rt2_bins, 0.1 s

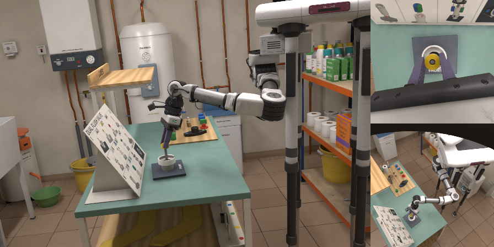R 579 395 120, 27 22 -94, 62 -79 0, 30. Base. Camera -5 1573 572, 37 -89 -28, -93 -35 -10

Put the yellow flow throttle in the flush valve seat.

0 128 128 121 128 128 128 194 128 128 128
